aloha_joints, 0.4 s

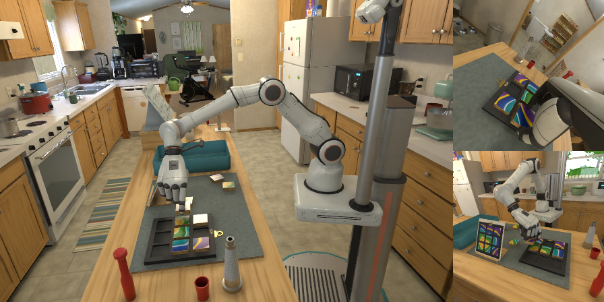R joints -14 38 77 15 84 -132, 626 281 89, 2 0 -100, -28 96 -1, 31, tips 21 31 177, 21 103 178, 9 64 89, -14 60 80, -31 59 72. Torso joints 502. Base. Camera 264 1161 694, 18 -91 -38, -98 -18 -5
[-0.252, 0.657, 1.346, 0.264, 1.458, -2.302, 0.23, 0.021, 0.031, 0.177, 0.021, 0.103, 0.178, 0.009, 0.064, 0.089, -0.014, 0.060, 0.080, -0.031, 0.059, 0.072, 0.502, 0.000, 0.000, 0.000]

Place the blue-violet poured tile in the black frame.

[-0.406, 0.798, 1.131, 0.309, 1.381, -2.135, 0.12, 0.022, 0.042, 0.175, 0.022, 0.093, 0.176, 0.009, 0.064, 0.089, -0.014, 0.060, 0.079, -0.031, 0.060, 0.072, 0.502, 0.000, 0.000, 0.000]
